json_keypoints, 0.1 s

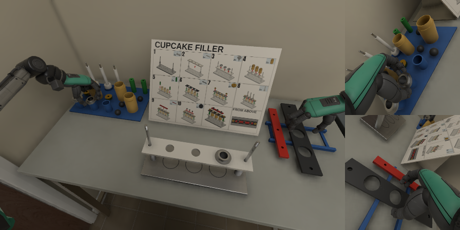R 549 -357 849, -1 0 -100, 2 100 0, 64, tips 15 7 125, 24 86 126, 6 86 125, -10 40 66, -22 39 59. L 554 447 857, 0 0 -100, -86 51 0, 39, tips 15 -19 124, 24 -73 125, 6 -73 126, -10 -40 66, -22 -39 59. Base. Head 11 43. Camera 124 15 1320, 65 14 -75, 19 -98 -2
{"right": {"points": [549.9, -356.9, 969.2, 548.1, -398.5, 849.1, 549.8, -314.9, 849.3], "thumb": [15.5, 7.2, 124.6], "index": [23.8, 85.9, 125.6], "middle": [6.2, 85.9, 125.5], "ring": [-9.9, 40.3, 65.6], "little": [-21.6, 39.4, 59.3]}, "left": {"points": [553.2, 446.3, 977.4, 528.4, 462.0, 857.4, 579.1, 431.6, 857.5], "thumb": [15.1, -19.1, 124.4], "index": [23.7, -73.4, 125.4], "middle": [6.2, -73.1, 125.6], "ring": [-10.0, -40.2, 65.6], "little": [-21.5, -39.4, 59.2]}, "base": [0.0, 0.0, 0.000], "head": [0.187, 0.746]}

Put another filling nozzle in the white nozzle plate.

{"right": {"points": [550.0, -356.9, 969.2, 548.1, -398.5, 849.2, 549.8, -314.8, 849.3], "thumb": [15.5, 7.3, 124.6], "index": [23.8, 86.0, 125.6], "middle": [6.2, 86.0, 125.5], "ring": [-10.0, 40.0, 65.9], "little": [-21.5, 38.8, 59.2]}, "left": {"points": [553.4, 446.5, 979.2, 535.5, 457.9, 859.1, 572.2, 435.8, 859.2], "thumb": [16.1, -36.5, 120.5], "index": [23.0, -66.4, 123.4], "middle": [6.2, -65.2, 122.7], "ring": [-10.0, -40.2, 63.1], "little": [-20.9, -39.3, 56.7]}, "base": [0.0, 0.1, 0.000]}
